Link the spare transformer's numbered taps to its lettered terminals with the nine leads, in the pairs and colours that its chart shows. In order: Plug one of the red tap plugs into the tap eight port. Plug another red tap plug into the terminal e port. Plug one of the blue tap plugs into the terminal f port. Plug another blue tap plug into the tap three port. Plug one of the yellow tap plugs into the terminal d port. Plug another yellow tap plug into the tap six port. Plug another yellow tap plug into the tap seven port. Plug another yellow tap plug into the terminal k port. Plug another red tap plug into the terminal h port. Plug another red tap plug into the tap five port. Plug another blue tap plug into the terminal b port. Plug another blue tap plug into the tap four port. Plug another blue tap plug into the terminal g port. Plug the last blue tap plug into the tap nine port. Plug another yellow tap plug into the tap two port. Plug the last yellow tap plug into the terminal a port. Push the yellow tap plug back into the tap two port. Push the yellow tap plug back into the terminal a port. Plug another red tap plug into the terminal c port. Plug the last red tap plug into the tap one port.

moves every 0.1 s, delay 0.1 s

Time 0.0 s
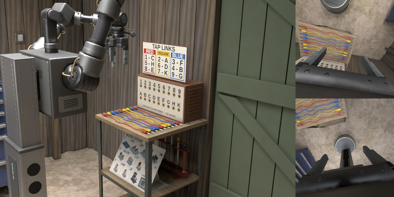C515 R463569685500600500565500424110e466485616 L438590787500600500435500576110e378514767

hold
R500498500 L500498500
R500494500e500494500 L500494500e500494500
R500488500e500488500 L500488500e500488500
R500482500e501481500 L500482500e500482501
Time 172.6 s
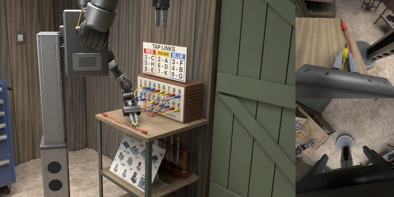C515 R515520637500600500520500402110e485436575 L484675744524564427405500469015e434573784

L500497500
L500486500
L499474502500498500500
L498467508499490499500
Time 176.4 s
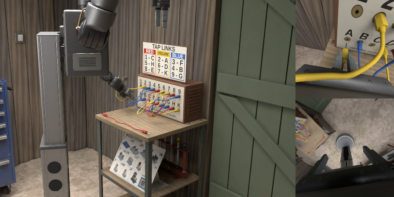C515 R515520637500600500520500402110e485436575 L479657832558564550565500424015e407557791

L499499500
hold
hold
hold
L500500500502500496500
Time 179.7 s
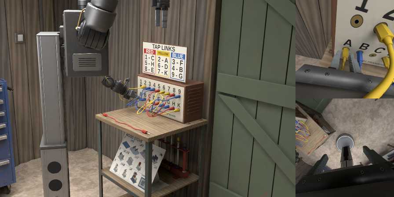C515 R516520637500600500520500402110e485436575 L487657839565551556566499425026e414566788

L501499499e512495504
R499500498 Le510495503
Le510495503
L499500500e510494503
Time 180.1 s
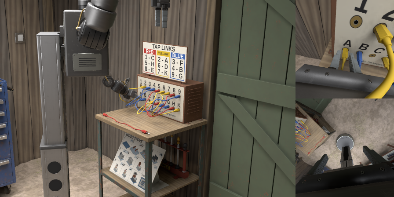C515 R515520637500600500520500402110e485436575 L487657839565551556566499425026e418564790

L492494493e502488506
L482486484
L472479476
L467475472
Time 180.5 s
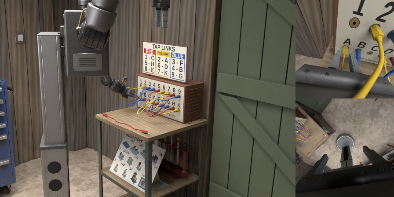C515 R516520637500600500520500402110e485436575 L481652834565551556566500425026e415556793

L466472470
L464473470
R497499498 L452470467500499500500
L493494495501500499500 B500500500
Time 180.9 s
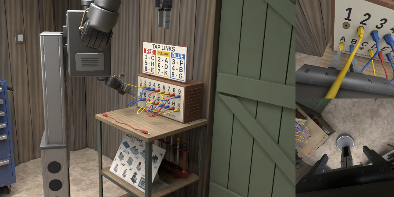C515 R521521640498600499520499402110e485437575 L478645826565553555565499424026e411547795

L494495498
L488490488
hold
R494499495 L492497495
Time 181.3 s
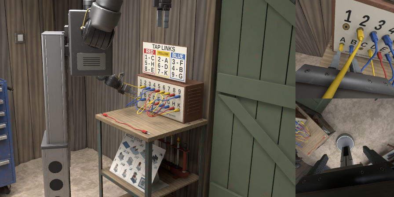C515 R514519635500600500520500402110e484436573 L479644825566551555565499424026e412550794

hold
R507503503 L491500498
hold
hold
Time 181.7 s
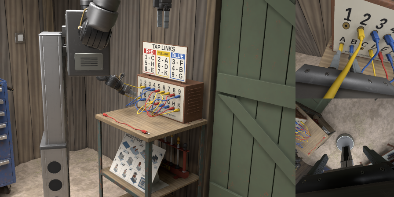C515 R518521638499600499520500402110e485436575 L478646827565552555565500424026e412549794

R491497492 L492493493
hold
hold
L497497503498498497500
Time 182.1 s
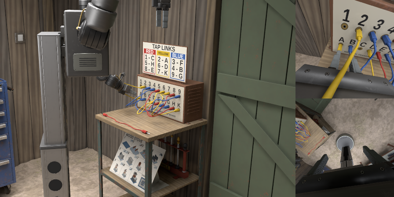C515 R517520637500600500520500402110e485436574 L479645826565552555565499424026e413550794

R496499497 L504497508496495494500
L508497507493493490500
L510499505490492487500
R500500499 L509501503487492487500
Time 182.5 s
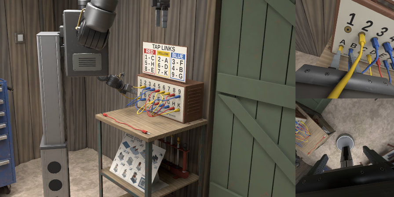C515 R515520636500600500520500402110e485436575 L481645829566549556570484431026e413552794

L507501500486493487500
L505500499486493487500
L503500497486493487500
L502499497486493487500
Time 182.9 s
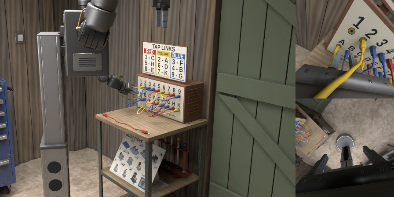C515 R516520636500600500520500402110e485436574 L484645829570548554571459444026e413553793

L501499497486493487500
L501499498486493487500
R500500501 L501499498486493487500
L502499498485493487500
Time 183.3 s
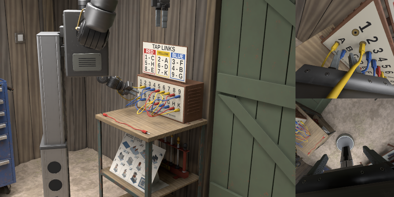C515 R516520636500600500520500402110e485436574 L484645828573545551566436461026e413555793

L501499498486493487500
L501499498486493487500
L501499498488494488500
L500499499492496493500
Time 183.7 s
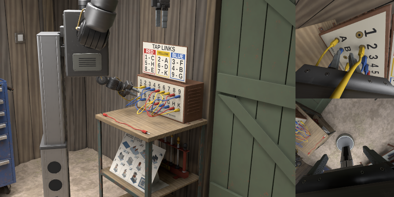C515 R516520636500600500520500402110e485436575 L485645827576541550556419482026e412557792

hold
L499499500
hold
hold
L503501501499499502481
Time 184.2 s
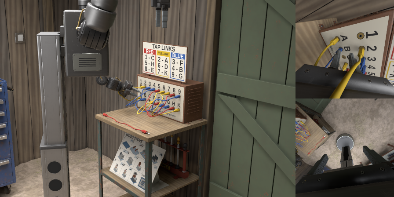C515 R516520636500600500520500402110e485436575 L485645827576542550555418485026e412557792

L506503501498498505500
L508503501498498507500
L508503501499498509500
L506502501499499510500
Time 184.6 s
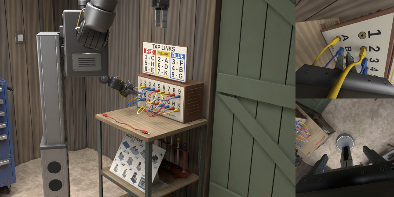C515 R515520636500600500520500402110e485436575 L488646827571549551562422489004e414555793

R501500500 L503501499500499511500
L502501498500500511500
L502500499500500511500
L502500499500500511500
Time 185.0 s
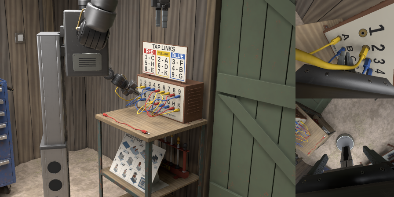C515 R515520636500600500520500402110e485436575 L489647827562559552573433489004e414550795

L501500498500499511500
L501500498500499511500
L501499499499500511500
L501500499
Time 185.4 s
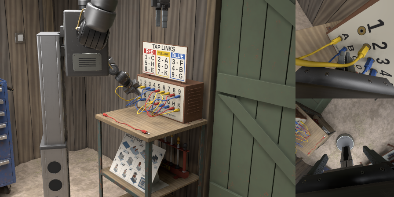C515 R516520636500600500520500402110e485436575 L489647826552568552582444489004e416546796

L500500499500500503500
hold
hold
hold
L495492494504506503500
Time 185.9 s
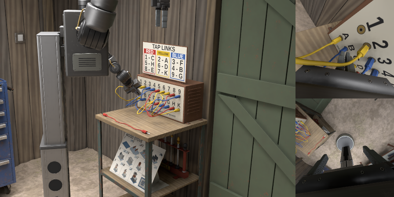C515 R515520636500600500520500402110e485436575 L489647826550569552584447489004e416546796

L489484487508511506500
L485478483511514509500
L485478481511515509500
L485477482512516509500
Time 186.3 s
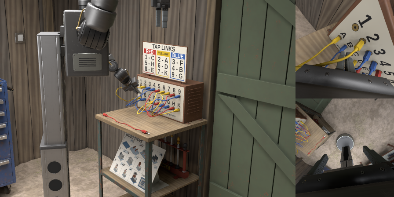C515 R516520636500600500520500402110e485436575 L485640821552568552585457471004e412539797

L486478484512516509505
L490478490513516510500
L494479496513517510508
L499480502513518510500
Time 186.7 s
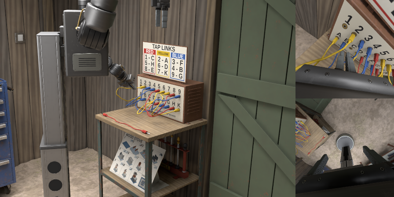C515 R515520636500600500520500402110e485436575 L480631815555566552580475446012e408531797

L502481506512517510508
L507486511511515509500
L511493513509511507506
L514500515505506504500
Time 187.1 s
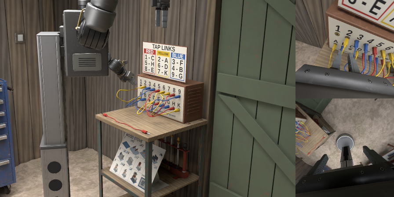C515 R515520636500600500520500402110e485436575 L482625819558565550568496427026e407526797

L515505514502503501500
L510505509
hold
hold
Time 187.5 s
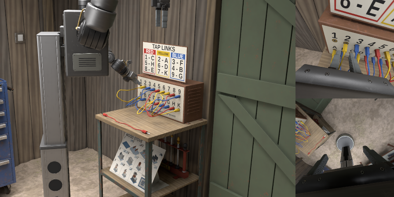C515 R516520636500600500520500402110e485436575 L486626823559564549565500424026e408529797

hold
hold
L505505504
L511510509500499500500
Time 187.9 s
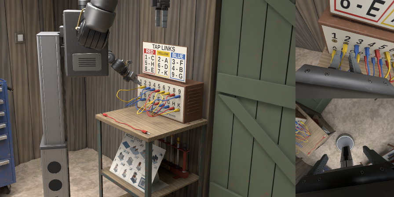C515 R515520636500600500520500402110e485436575 L486626823559564549565500424026e408530797

L514513511
L513514510
L510513507
L507511505
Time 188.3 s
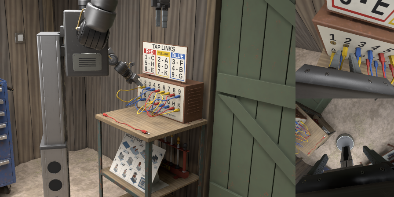C515 R516520636500600500520500402110e485436575 L492632827558564550565500424026e412536797

L504507502
hold
hold
L499500500500500500474
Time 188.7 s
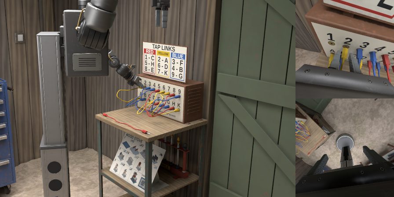C515 R515520636500600500520500402110e485436575 L493634828558564550565500424026e413538797

hold
hold
hold
hold
hold
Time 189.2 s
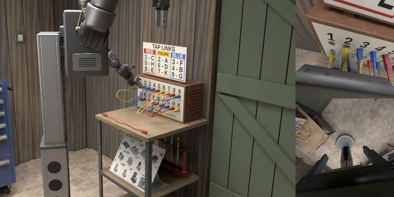C515 R516520636500600500520500402110e485436575 L493634828558564550565500424015e413538797

L501499500
L504499503
L509499507501500500500
L513499512501500499500
L517499515502500498500
L516499514
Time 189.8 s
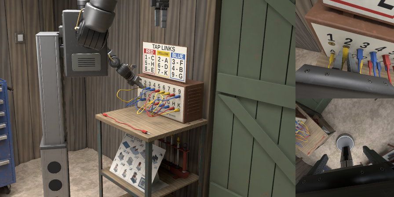C515 R514520635500600500520500402110e485436575 L494634829558565550565500424015e414540797

R504501503 L513499511
hold
hold
L514499512
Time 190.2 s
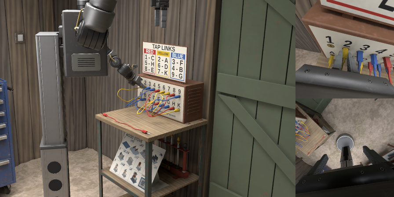C515 R514520635500600500520500402110e485436575 L495634830558565550565501424015e414540797

L516499513
L516499514
hold
hold
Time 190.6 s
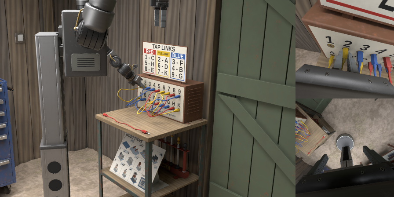C515 R514519635500600500520500402110e485436575 L495634830557565550565501424015e414541797

L510499509
L505499504501500497500
L501499500501500498500
L497499497500500499500
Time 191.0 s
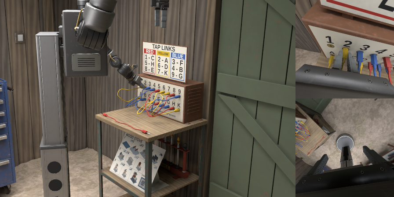C515 R515520636500600500520500402110e485436574 L495634830558565550565500424015e414539797

R500500499 L497499496
hold
R498499499 L497499496
hold
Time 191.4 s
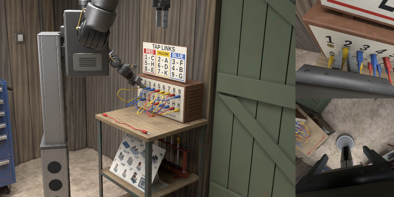C515 R516520636500600500519500402110e485436575 L495634830558564550566500424015e414539797

hold
R499500498
hold
hold
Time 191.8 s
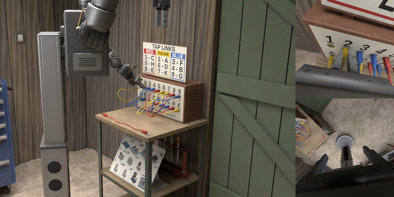C515 R516520637500600500520500402110e485436575 L495634830558564550565500424015e413539797

R498499497 L498498498
L499498499500500501511
hold
R499500499 L499499499
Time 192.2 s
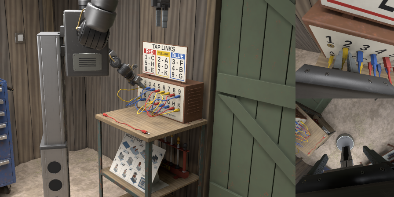C515 R515520636500600500520500402110e485436575 L495634830558564550565500424026e413539797

hold
L500499500
L497490497
R500500499 L493481494
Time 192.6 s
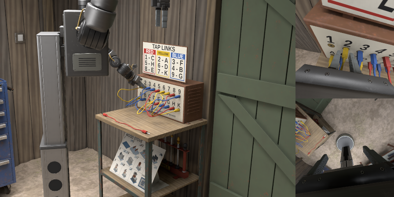C515 R516520636500600500520500402110e485436575 L494633829558564550565500424026e413538797

L487479498
L482482506
L479491516
R500500501 L480501521
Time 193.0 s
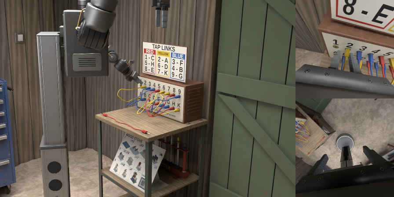C515 R515520635500600500520500402110e485436574 L488626831558564550565500424026e409529797

L486515519
L491526512
L496532505
L498532500
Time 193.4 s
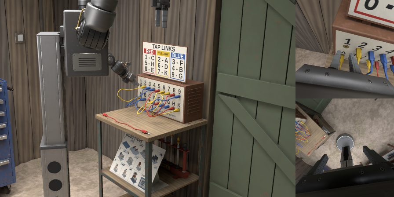C515 R516520636500600500520500402110e485436574 L483635837558565550565500424026e410535797

L500531498e513527498
L500529497e511525497
L502525498e511522497
L499524498e507520496
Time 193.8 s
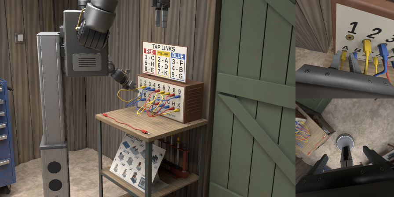C515 R516520636500600500520500402110e485437574 L483647836558564550565500424026e414545796

L501514498
hold
hold
hold
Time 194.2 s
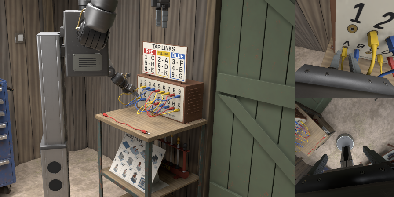C515 R516520636500600500520500402110e485437575 L484651836558564550565500424026e415549795

hold
L503506503
L505512505
L507515506500500499500
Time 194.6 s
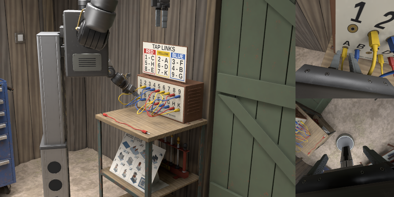C515 R515520636500600500520500402110e485437575 L484653837558564550565500424026e417551794

L506513505
L503509503
hold
hold
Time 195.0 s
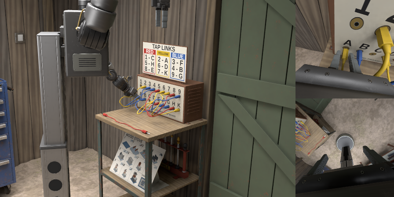C515 R516520636500600500520500402110e485437575 L486657838558564550565500424026e419555793

hold
L500500500500500500474
hold
hold
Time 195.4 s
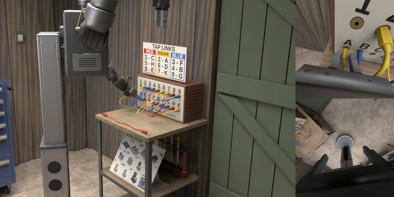C515 R515520636500600500520500402110e485437575 L486656838558564550565499424018e419555793

hold
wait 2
L502500503
L506500506501500499500
L511500510
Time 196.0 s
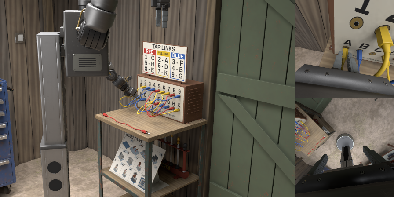C515 R515520636500600500520500402110e485437575 L486656838559564549565499424016e419555793

L516500515502499498500
L518500517
L517500516502499498500
R505501505 L516500515
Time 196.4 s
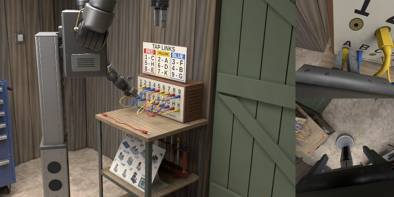C515 R514520635500600500520500402110e485437575 L487656839559564549565500424015e420557793

hold
hold
L506500506501499499500
L499500500500499499511
